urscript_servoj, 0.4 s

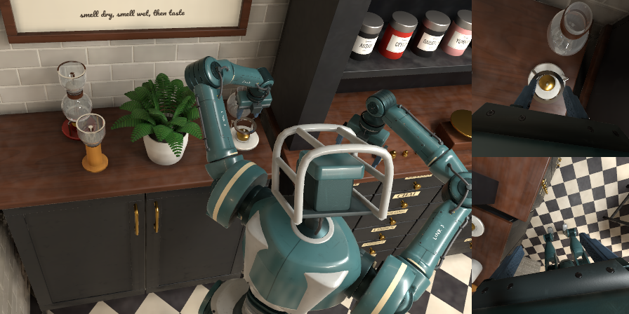R joints 117 7 -90 81 116 -97 76, 415 38 278, 0 0 -100, 0 -100 0, 110. L joints -34 134 9 96 -68 54 72, 478 447 119, 15 19 -97, 78 -63 0, 53. Torso joints 452. Base. Camera -652 -120 1315, 59 30 -75, 58 -80 14
servoj([2.0484, 0.1176, -1.5710, 1.4153, 2.0328, -1.6948, 1.3291]) # right
rq_move(0) # right
servoj([-0.5943, 2.3384, 0.1562, 1.6818, -1.1857, 0.9350, 1.2642]) # left
rq_move(133) # left
set_torso([0.452])
set_base([0.000, 0.000, 0.0000])

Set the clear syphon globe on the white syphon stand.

servoj([2.0477, 0.1180, -1.5717, 1.4174, 2.0320, -1.6932, 1.3303]) # right
servoj([-0.6827, 2.3360, 0.2503, 1.4976, -1.4221, 0.9307, 1.3113]) # left
rq_move(74) # left
set_base([0.000, 0.000, 0.0001])
